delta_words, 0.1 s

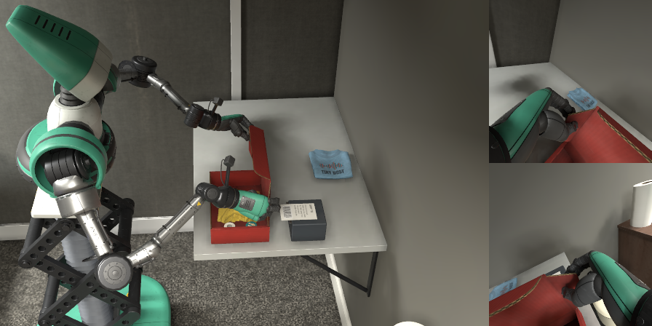R 77 1188 1362, 45 58 68, 83 1 -56, 16, tips 15 31 125, 24 62 125, 6 62 125, -10 40 66, -21 39 60. L 31 1186 1683, 73 58 -37, -44 -1 -90, 0, tips 15 -37 124, 23 -50 124, 7 -51 125, -10 -43 56, -22 -41 51. Base. Camera 1381, 0 61 79, 100 0 0

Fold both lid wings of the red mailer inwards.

R up 2 near 6 ccw 1 close 1t500500500i500500499m500500500r500500500l500500500 L right 0 open 1t502492497i499506498m499504498r500501500l500500500 B500500500
